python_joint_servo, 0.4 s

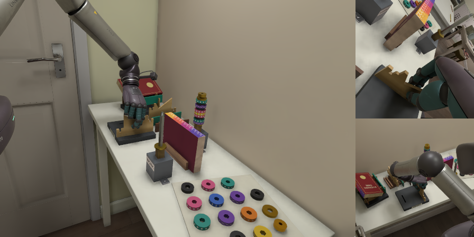R joints -44 52 -18 85 -20 70 119, 496 150 59, -17 -7 -98, 15 -99 4, 1, tips 16 38 124, 24 54 126, 7 54 125, -10 43 55, -22 42 50. Torso joints 674. Camera 325 -567 414, 39 83 -40, 92 -39 8
arm.servo_j([-0.767, 0.907, -0.313, 1.485, -0.351, 1.214, 2.081])
arm.gripper.move(0.001)
arm.move_thumb(0.016, 0.038, 0.124)
arm.move_index(0.024, 0.054, 0.126)
arm.move_middle(0.007, 0.054, 0.125)
arm.move_ring(-0.010, 0.043, 0.055)
arm.move_little(-0.022, 0.042, 0.050)
torso.move(0.674)

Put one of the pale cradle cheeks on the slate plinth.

arm.servo_j([-0.768, 0.908, -0.313, 1.484, -0.350, 1.216, 2.081])
arm.gripper.move(0.014)
arm.move_thumb(0.016, 0.031, 0.124)
arm.move_index(0.023, 0.063, 0.126)
arm.move_middle(0.007, 0.062, 0.125)
arm.move_ring(-0.010, 0.042, 0.057)
arm.move_little(-0.021, 0.041, 0.051)
